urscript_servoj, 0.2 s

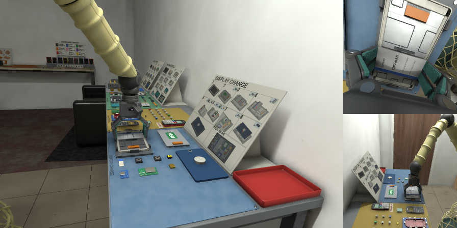R joints 143 -2 37 106 -28 -46 138, 643 98 19, 0 0 -100, -100 -7 0, 106. Torso joints 438. Base. Camera 613 -692 354, 23 93 -29, 97 -23 5
servoj([2.4984, -0.0322, 0.6453, 1.8479, -0.4920, -0.7989, 2.4093])
rq_move(15)
set_torso([0.438])
set_base([0.000, 0.000, 0.0000])

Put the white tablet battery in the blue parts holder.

servoj([2.5079, -0.0264, 0.6469, 1.8478, -0.4872, -0.8088, 2.4035])
rq_move(30)
